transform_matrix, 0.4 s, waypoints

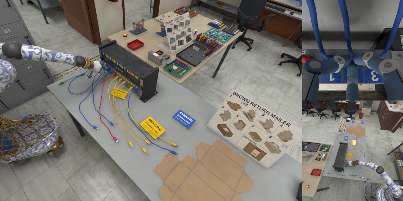R 710 -386 86, 72 -1 -69, 35 87 36, 4, tips 0 -12 146, 11 4 146, -5 3 144. Base. Camera 150 -1274 944, 52 38 -77, 66 -75 8
matrix: -0.596 0.351 0.722 0.710 0.501 0.865 -0.007 -0.386 -0.627 0.358 -0.692 0.086; gripper: 0.004; thumb: 0.000 -0.012 0.146; index: 0.011 0.004 0.146; middle: -0.005 0.003 0.144
base: 0.000 0.000 0.000

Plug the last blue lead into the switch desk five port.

matrix: -0.594 0.350 0.724 0.722 0.504 0.864 -0.004 -0.384 -0.627 0.362 -0.690 0.084; gripper: 0.000; thumb: 0.000 -0.006 0.144; index: 0.003 0.001 0.142; middle: -0.002 0.002 0.143
